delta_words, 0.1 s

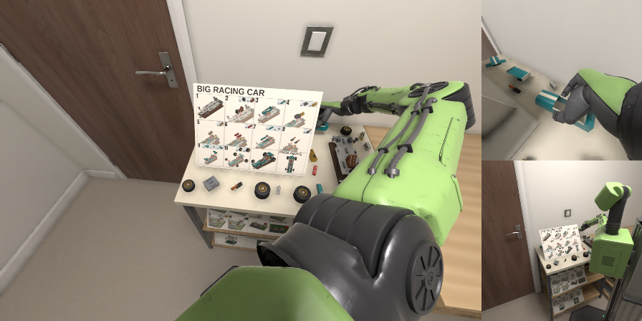R 303 508 597, -50 86 -14, -20 5 98, 19, tips 15 24 124, 15 71 125, 6 45 63, -10 43 56. Base. Head -38 52. Camera 573, 0 79 61, 100 0 0

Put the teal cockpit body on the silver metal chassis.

R right 15 up 1 away 2 tipaway 3 ccw 3 tipright 3 close 15t502520495i502481495m500500501r500500500 B500500500
